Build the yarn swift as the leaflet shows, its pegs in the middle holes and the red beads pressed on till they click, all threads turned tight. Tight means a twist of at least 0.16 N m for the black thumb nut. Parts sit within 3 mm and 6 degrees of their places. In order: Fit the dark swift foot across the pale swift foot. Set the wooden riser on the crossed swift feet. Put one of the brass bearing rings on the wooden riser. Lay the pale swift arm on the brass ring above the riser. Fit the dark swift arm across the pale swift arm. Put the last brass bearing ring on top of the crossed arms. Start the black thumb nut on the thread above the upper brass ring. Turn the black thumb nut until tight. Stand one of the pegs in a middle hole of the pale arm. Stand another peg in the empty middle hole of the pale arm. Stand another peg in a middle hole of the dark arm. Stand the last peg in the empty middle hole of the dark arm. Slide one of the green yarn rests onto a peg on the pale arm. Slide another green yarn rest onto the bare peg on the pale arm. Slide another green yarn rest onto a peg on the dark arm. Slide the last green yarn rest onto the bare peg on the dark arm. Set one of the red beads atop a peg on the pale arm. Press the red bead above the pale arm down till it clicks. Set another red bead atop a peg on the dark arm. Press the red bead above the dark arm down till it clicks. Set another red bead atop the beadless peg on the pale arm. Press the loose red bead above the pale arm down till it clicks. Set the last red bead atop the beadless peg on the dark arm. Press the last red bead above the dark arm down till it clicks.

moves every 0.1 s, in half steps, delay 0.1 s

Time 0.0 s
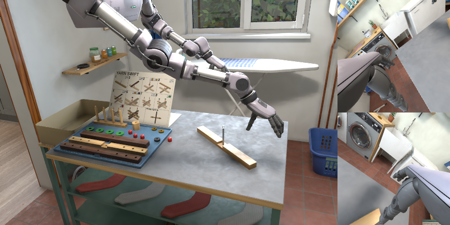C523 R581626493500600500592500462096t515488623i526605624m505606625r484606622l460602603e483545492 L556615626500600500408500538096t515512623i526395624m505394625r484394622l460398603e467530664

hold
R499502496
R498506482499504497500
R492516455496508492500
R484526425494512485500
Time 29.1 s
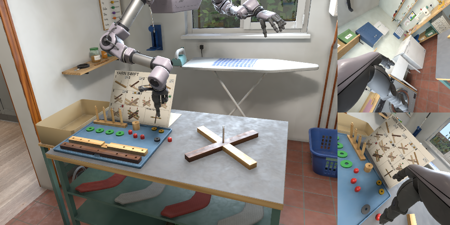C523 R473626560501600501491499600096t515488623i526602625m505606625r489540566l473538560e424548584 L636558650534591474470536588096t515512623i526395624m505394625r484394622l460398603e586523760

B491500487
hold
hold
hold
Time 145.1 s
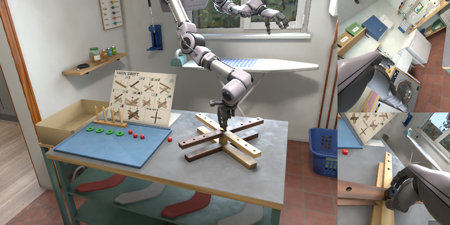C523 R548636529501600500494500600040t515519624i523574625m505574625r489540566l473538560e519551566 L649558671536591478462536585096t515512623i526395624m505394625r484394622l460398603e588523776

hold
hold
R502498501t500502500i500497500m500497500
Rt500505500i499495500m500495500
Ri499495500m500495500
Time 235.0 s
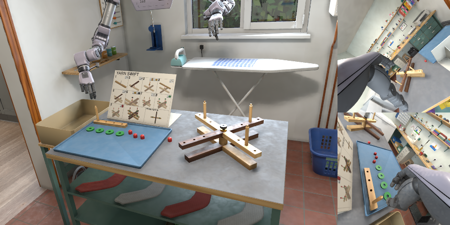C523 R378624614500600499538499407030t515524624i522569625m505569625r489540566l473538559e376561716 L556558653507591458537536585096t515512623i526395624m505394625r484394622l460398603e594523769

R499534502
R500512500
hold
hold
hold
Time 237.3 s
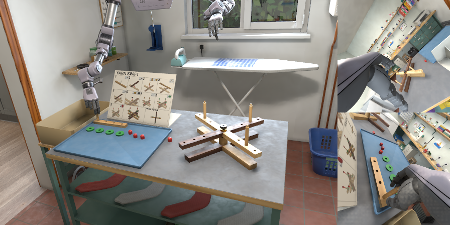C523 R379646615500600500538500408030t515524624i522569625m505569625r489540566l473538559e385563707 L556558653507591458537536585096t515512623i526395624m505394625r484394622l460398603e594523769

hold
hold
Rt500504500i500496500m500497500
Rt500507500i499493500m500494500
Rt500510500i499490500m500491501
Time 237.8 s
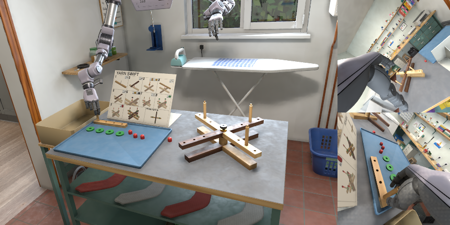C523 R380647614500600499538500407026t515526624i522567626m505568625r489540566l473538559e386563706 L556558653507591458537536585096t515512623i526395624m505394625r484394622l460398603e594523769

Rt500504500i499494500
Rt500504500i500495500m500495500
Rt500500499i500498499m500499499
Rt501506499i500496499m500497499r500500499l500500499
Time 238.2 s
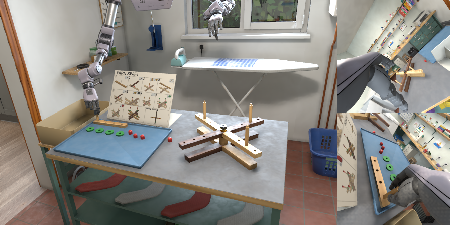C523 R380647614500600499538500407011t515533624i521559626m505559626r489540566l473538559e386563707 L556558653507591458537536585096t515512623i526395624m505394625r484394622l460398603e594523769

Rt501512497i499494498m500494498r500500497l500500497
Rt502514496i499493498m500493497
Ri499493498r500500497l500500498
R500488500t501513496i499492498m500492497r500500497l500500498
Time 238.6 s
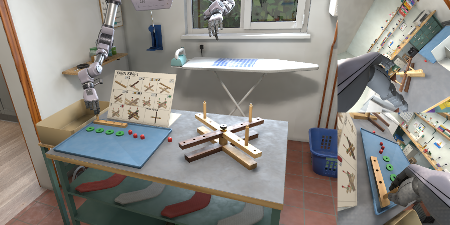C523 R380647614500600499538500407006t515536624i521557625m505558625r489540564l473538557e386563707 L556558653507591458537536585096t515512623i526395624m505394625r484394622l460398603e594523769

R500464500i499492497l500500498
R497442501t501513495r500500497l500500498
R498426499500498500500t501512496i500494498m500494497l500501498
R501412498500494500500t501510496i500495498m500495497r500501497l500501498
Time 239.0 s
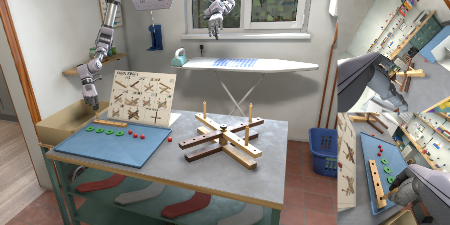C523 R379638614500600499538500408005t515536624i521555625m505557625r489541560l473538554e384563710 L556558653507591458537536585096t515512623i526395624m505394625r484394622l460398603e594523769

R499400497500492500500t501510497i500496498l500501498
R499400497501490498500t501509497m500495498r500501498l500501498
R501420498501492498500t501513496i500494498m500493497r500501498
R501448498501494498500t502515495i499493498m500492497l500501499
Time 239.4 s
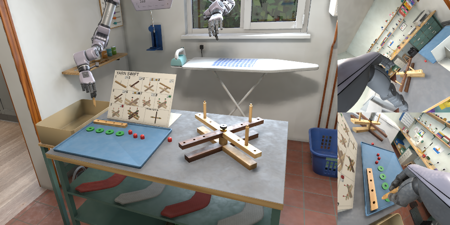C523 R379619614500600499543499410006t515536624i521556625m505558625r488542557l472539552e376561715 L556558653507591458537536585096t515512623i526395624m505394625r484394622l460398603e594523769

R500478500r500501499
R500496500i499492497m500492496
Rt501513495i499493497
Rt501512496m500493497
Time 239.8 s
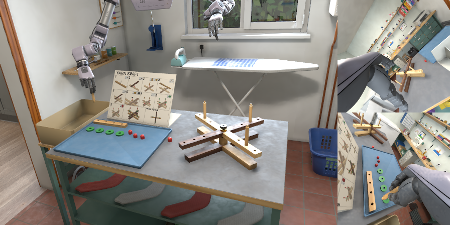C523 R379614614500600499545499411005t515536624i521556625m505557625r488543556l472540551e373560715 L556558653507591458537536585096t515512623i526395624m505394625r484394622l460398603e594523769

Ri500494498
Rt501514495m500493497 B501500501
B505500506
B514499517
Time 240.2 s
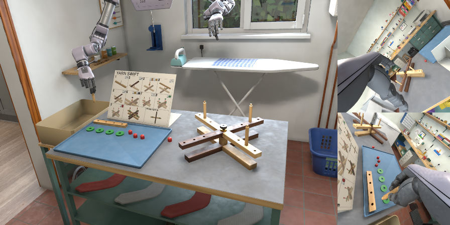C523 R380614614500600500545499411005t515536624i521556625m505557625r488543556l472540551e373560715 L557558653507591458537536585096t515512623i526395624m505394625r484394622l460398603e594523769

Rt501513496 B525497530
B535496542
B543495553
Rt501512496m500493497 B551495563
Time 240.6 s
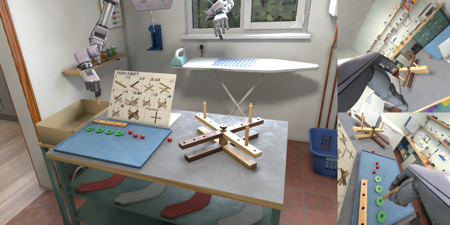C523 R393614595500600499553499415005t515536624i521556625m505557625r488543556l472540551e376560699 L565558651511591459529536589096t515512623i526395624m505394625r484394622l460398603e592523770

Rt501511496i500495498m500494497 B558495571
Rt501510497 B562496575
B564496578
B565495580
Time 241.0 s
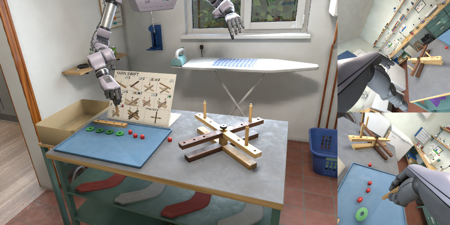C523 R428614559500600500569499428006t515536624i521556625m505557625r488543556l472540551e389560659 L585558649519591462510537593096t515512623i526395624m505394625r484394622l460398603e587523771

Rt501512496 B566495581
R501498498 B563495576
B559496573
Ri500494498m500493497 B552496564
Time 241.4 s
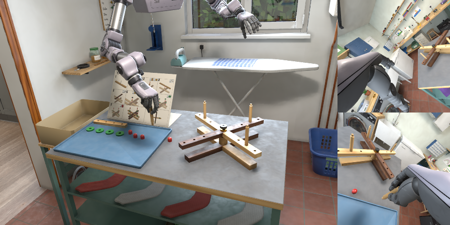C523 R468614532500600500583500444006t515536624i521556625m505557625r488543556l472540551e413560617 L604558652526591467491536593096t515512623i526395624m505394625r484394622l460398603e581523772

B545496556
B537496546
B527497534
B518498522
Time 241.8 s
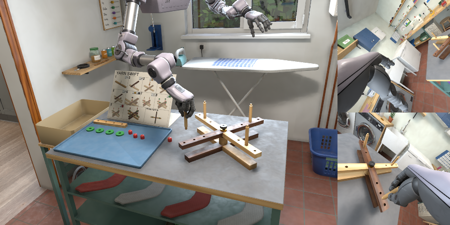C523 R509614515500600500591500459006t515536624i521556625m505557625r488543556l472540551e437560591 L620558657532591472475536590096t515512623i526395624m505394625r484394622l460398603e577523771

hold
hold
hold
hold
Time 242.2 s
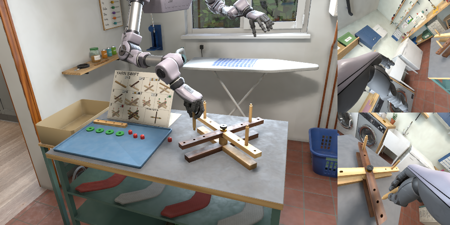C523 R514614513500600500592500462006t515536624i521556625m505557625r488543556l472540551e443560585 L622558659533591473472536589096t515512623i526395624m505394625r484394622l460398603e576523771

hold
hold
R497514503
R494526504
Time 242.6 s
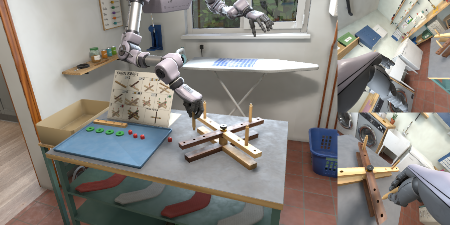C523 R514614513501600500592499462006t515536624i521556625m505557625r488543556l472540551e443560585 L623558659533591473473536589096t515512623i526395624m505394625r484394622l460398603e576523771

R494522506
hold
R500502500
hold
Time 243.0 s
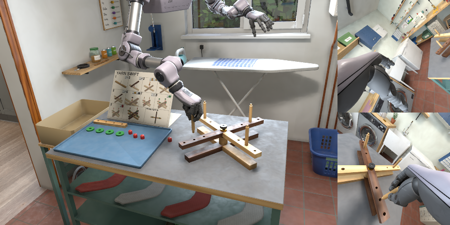C523 R513618514501600500592499462006t515536624i521556625m505557625r488543556l472540551e443560587 L623558658533591473472536589096t515512623i526395624m505394625r484394622l460398603e576523771

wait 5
R497500501
hold
hold
hold
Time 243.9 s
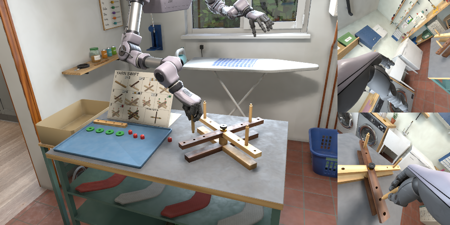C523 R513618514501600500592499462006t515536624i521556625m505557625r488543556l472540551e443560587 L623558658533591473472536589096t515512623i526395624m505394625r484394622l460398603e576523771

R500516500495500496500
R499532502492500493500
R499538504493500496500
R500528500495500496500
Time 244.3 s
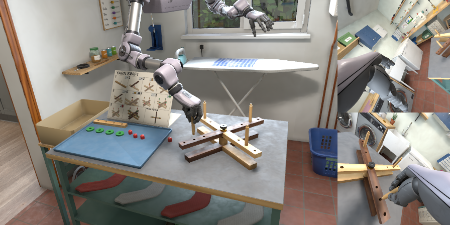C523 R513621514503600497592496462006t515536624i521556625m505557625r488543556l472540551e443561588 L623558658533591473472536589096t515512623i526395624m505394625r484394622l460398603e576523771

R501522498
R500522500
R502522501
R500518500
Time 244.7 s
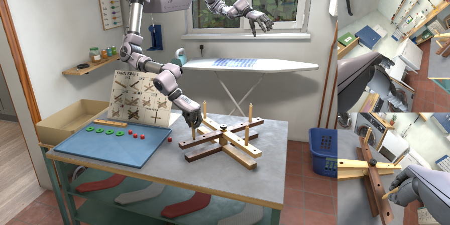C523 R513627514505600495592494462006t515536624i521556625m505557625r488543556l472540551e444562589 L623558659533591473472536589096t515512623i526395624m505394625r484394622l460398603e576523771

R500512500
hold
R500500500
hold
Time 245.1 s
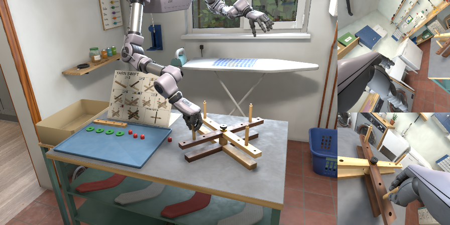C523 R513629514505600495592494462006t515536624i521556625m505557625r488543556l472540551e446562589 L623558658533591473472536589096t515512623i526395624m505394625r484394622l460398603e576523771

hold
hold
Rt501506498i500497499m500497498
Rt500499500i500499500m500499500
Ri500501500m500501500
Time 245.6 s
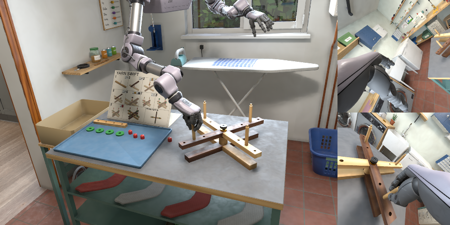C523 R513629514505600495592494462006t515535624i521556625m505558625r488543556l472540551e446562589 L623558658533591473472536589096t515512623i526395624m505394625r484394622l460398603e576523771

hold
Rt500500499i500502500m500501500
Rt500499500m500501500
Rt500495500i501506500m500505500
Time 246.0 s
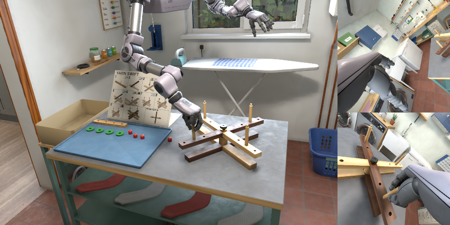C523 R513629514505600495592494462010t514534624i521558625m505560625r488543556l472540551e445562589 L623558658533591473472536589096t515512623i526395624m505394625r484394622l460398603e576523771

Rt500491500i501510500m500509499r500498505l500499504
Rt500493500m500508500r500497506
Rm500504500r500498508l500499505
Rl500499504
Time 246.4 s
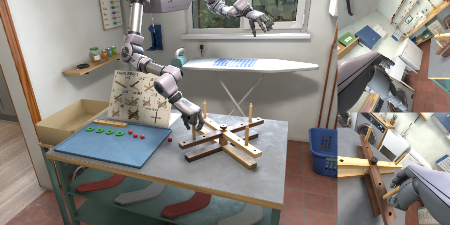C523 R513629514505600495592494462027t514526624i522567625m505568625r489540561l473539555e445562589 L623558658533591473472536589096t515512623i526395624m505394625r484394622l460398603e576523771

Rr500500504l500499504
R500492500
R500476500
R500458500
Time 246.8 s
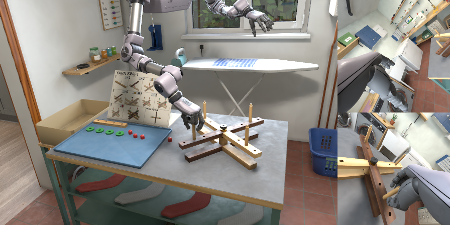C523 R513629514505600495592494462028t514525624i522568625m505568625r489540566l473538559e445562589 L623558659533591473472536589096t515512623i526395624m505394625r484394622l460398603e576523771

R500444500
R500444500
R500452500
R500468500
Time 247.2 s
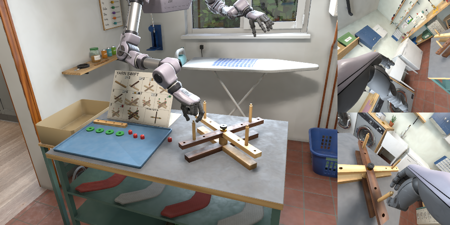C523 R513617514505600495592494462028t514525624i522568625m505568625r489540566l473538559e441560589 L623558658533591473472536589096t515512623i526395624m505394625r484394622l460398603e576523771

R500484500
hold
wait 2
Rt500499501i500502501
Rt500491502i501511502m500493496
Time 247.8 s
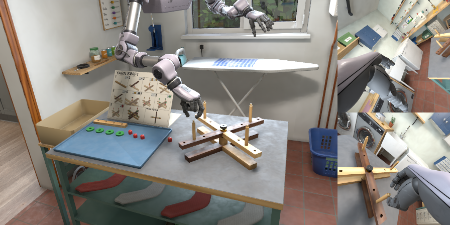C523 R513614514505600495592494462028t514525624i522568625m505568625r489540566l473538559e439560588 L623558659533591473472536589096t515512623i526395624m505394625r484394622l460398603e576523771

Rt500478502i502524502m500479478
Rt501469499i503530499m500477462
Rt501473497i502524497m500488461
Rm500496474
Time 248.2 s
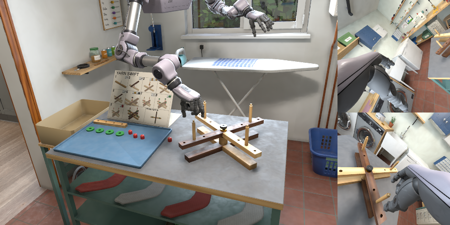C523 R513614514505600495592494462051t514504626i525593627m505547601r489540566l473538559e439560588 L623558658533591473472536589096t515512623i526395624m505394625r484394622l460398603e576523771

Rm500499489
Rm500499496
Rm500500498
R495504502500496500500t500507501i500497501
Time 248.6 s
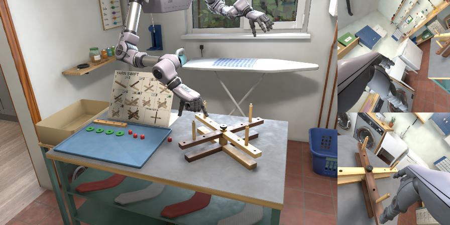C523 R513614514505600495592494462071t515488623i526605625m505543575r489540566l473538559e439560588 L623558658533591473472536589096t515512623i526395624m505394625r484394622l460398603e576523771

R484508509501488503500t500511501i499493501
R468514519503478503500t500512501i499491501
R455518527506470502500t500511497i499490500
R447520530506464502500t500511492i499491498
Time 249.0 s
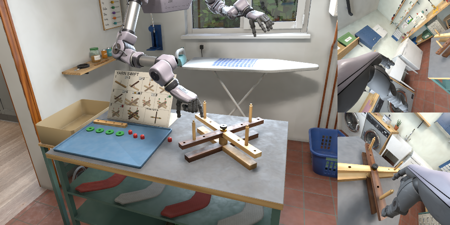C523 R509616517504600497596495472054t515501624i525596626m505544574r489540566l473538559e436558587 L623558658533591473473536589096t515512623i526395624m505394625r484394622l460398603e576523771

R447522532508462503500t500510487i499490493
R448522533508462503500t500504493i500490489
R446524534507462504500t500503494i500496493
R444524534507462504500i500497493
